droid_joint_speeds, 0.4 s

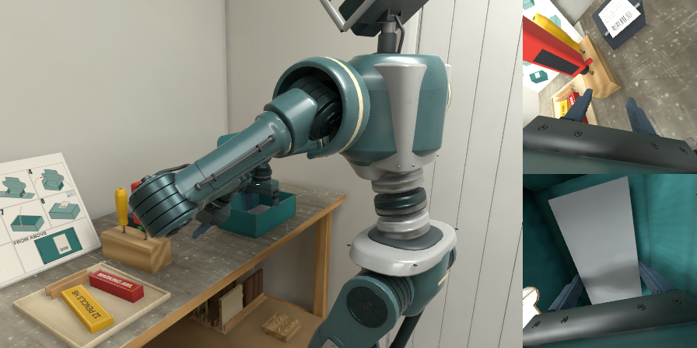R joints 60 24 -82 77 65 -80 -45, 492 -108 24, -1 0 -100, 99 15 -1, 93. L joints 28 63 -65 135 6 -86 33, 398 277 116, 65 24 -72, -38 -71 -59, 61. Torso joints 440. Base. Camera -367 804 507, 66 -70 -27, -73 -69 0

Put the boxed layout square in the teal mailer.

[-0.01, -0.02, -0.01, -0.04, -0.01, 0.02, -0.01, 0.04, 0.01, 0.59, 0.35, -0.44, 1.28, 0.64, -0.09, 0.45, 0.000, 0.000, 0.000, 0.000]
